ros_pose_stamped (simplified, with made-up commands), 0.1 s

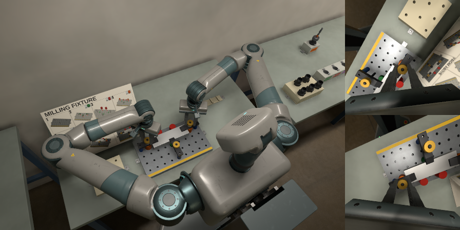R 417 -98 104, 0 0 -100, 58 82 0, 33. L 437 141 104, 0 0 -100, 79 62 0, 33. Base. Camera -58 341 1136, 45 -31 -83, -51 -86 4
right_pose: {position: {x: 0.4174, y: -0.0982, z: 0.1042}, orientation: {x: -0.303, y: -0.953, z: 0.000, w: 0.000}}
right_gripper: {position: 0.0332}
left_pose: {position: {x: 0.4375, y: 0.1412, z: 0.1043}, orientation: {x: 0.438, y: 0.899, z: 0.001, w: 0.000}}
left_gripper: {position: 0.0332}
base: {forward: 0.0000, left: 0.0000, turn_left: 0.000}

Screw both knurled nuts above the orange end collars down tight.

right_pose: {position: {x: 0.4176, y: -0.0983, z: 0.1035}, orientation: {x: -0.586, y: -0.811, z: 0.000, w: 0.000}}
right_gripper: {position: 0.0009}
left_pose: {position: {x: 0.4376, y: 0.1410, z: 0.1035}, orientation: {x: 0.697, y: 0.717, z: 0.000, w: 0.000}}
left_gripper: {position: 0.0002}
base: {forward: 0.0000, left: -0.0001, turn_left: 0.000}
